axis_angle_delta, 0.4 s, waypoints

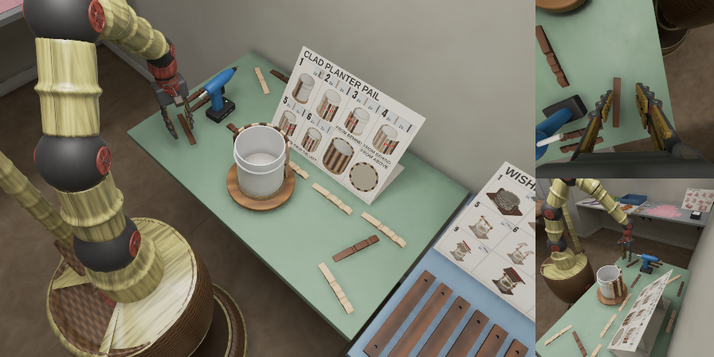R 419 287 76, -2 -8 -100, -97 25 0, 45. Base. Camera 23 -472 1001, 40 38 -83, 69 -72 0

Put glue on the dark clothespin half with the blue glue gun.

position: 4.9 5.3 3.2; rotation: -0.94 0.13 0.31 35.1; gripper: 8.0
base: 0.0 0.0 0.0
